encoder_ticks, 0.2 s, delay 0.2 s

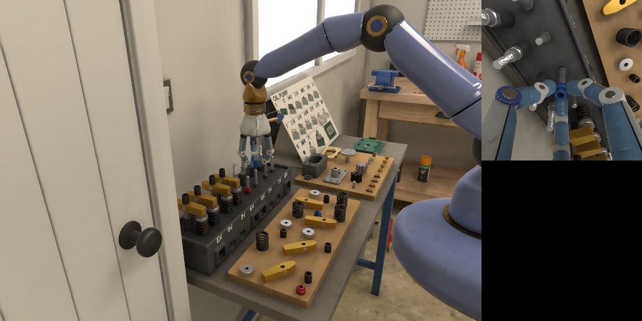R joints 12 46 16 73 -13 62 -121, 631 -26 160, 1 0 -100, -58 81 -1, 14, tips 0 -17 146, 13 7 145, -12 6 145. Torso joints 578. Base. Camera 141 823 594, 49 -77 -40, -85 -52 -3
2184,2573,2229,2873,1902,2756,675,14,0,-17,146,13,7,145,-12,6,145,578,0,0,2048

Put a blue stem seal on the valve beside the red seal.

2177,2576,2222,2902,1893,2716,688,0,0,-1,138,1,-4,137,1,-5,136,578,0,0,2048
